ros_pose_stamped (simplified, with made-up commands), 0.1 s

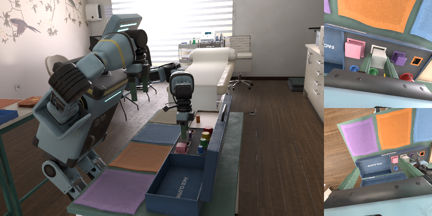R 390 -186 367, 0 0 -100, 0 100 0, 110. L 517 2 115, -1 0 -100, 0 100 0, 34. Base. Camera 796 -1159 654, -30 90 -32, 95 29 -7
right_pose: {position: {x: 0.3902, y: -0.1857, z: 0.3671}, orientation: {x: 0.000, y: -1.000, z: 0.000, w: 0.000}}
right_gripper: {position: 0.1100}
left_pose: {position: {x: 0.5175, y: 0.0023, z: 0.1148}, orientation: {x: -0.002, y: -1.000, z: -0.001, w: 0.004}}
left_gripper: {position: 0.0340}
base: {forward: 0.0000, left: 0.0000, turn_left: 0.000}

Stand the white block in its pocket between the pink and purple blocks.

right_pose: {position: {x: 0.3901, y: -0.1856, z: 0.3672}, orientation: {x: 0.000, y: -1.000, z: -0.001, w: 0.000}}
left_pose: {position: {x: 0.5181, y: 0.0015, z: 0.1121}, orientation: {x: -0.002, y: -1.000, z: -0.001, w: 0.004}}
left_gripper: {position: 0.0283}
base: {forward: -0.0001, left: 0.0002, turn_left: 0.000}
